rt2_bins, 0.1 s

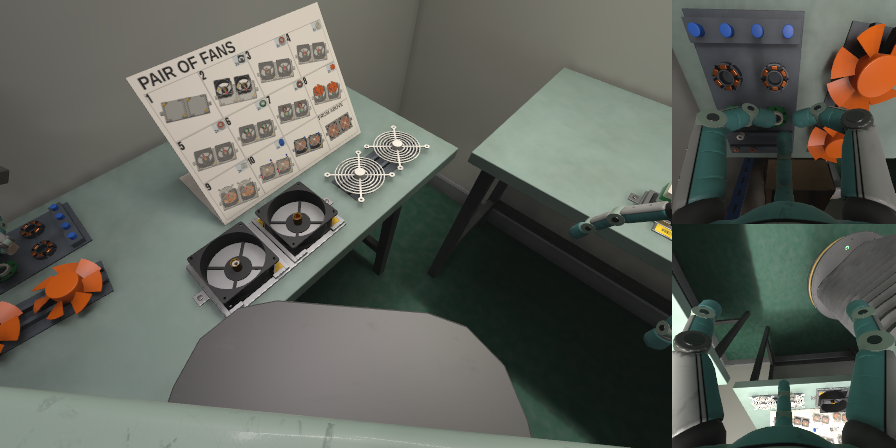R 297 -355 195, 0 0 -100, -24 97 0, 142, tips 0 -82 147, 71 41 147, -71 41 147. L 327 614 71, 0 -1 -100, -16 -99 1, 21, tips 0 19 132, 16 -9 133, -16 -9 133. Base. Camera 95 7 543, 57 5 -82, 8 -100 0

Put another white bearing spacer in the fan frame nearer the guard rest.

0 128 128 128 128 128 128 0 128 128 128 128 128 128 128 128 128 127 145 126 128 128 128 218 128 128 128 128 128 128 128 128 128 128 128 128
